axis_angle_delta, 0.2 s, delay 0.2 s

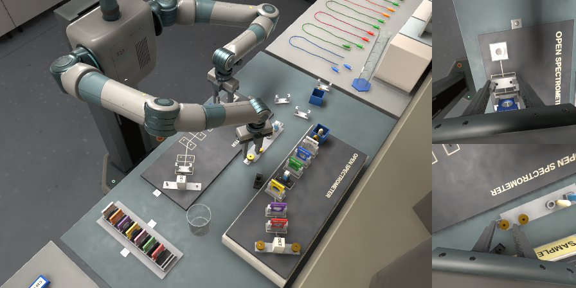R 662 63 37, -1 -1 -100, 52 85 -1, 44. L 418 195 36, 0 0 -100, 100 0 0, 63. Base. Camera 1044 -646 1243, -35 45 -82, 78 62 0

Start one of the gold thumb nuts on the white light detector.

right position: 0.0 0.0 -0.1; rotation: -0.04 -0.30 0.95 1.1
left position: 0.0 0.1 0.0; rotation: -0.02 -0.27 -0.96 0.2; gripper: 5.7
base: 0.0 0.0 0.0
